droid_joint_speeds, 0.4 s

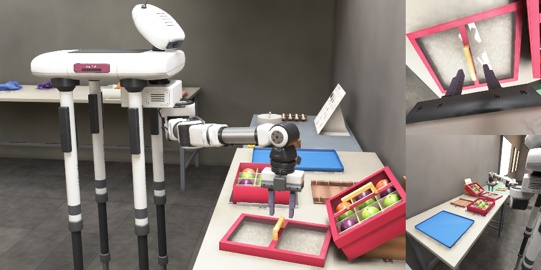R joints 77 99 -86 45 -87 99 -108, 636 -558 943, 0 0 -100, 97 -23 0, 44. Torso joints 572. Base. Camera 595 -1858 1481, -13 96 -24, 99 14 -1

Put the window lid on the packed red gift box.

[0.01, -0.01, 0.00, 0.03, 0.00, -0.02, 0.01, 0.60, 0.000, 0.000, 0.000, 0.000]
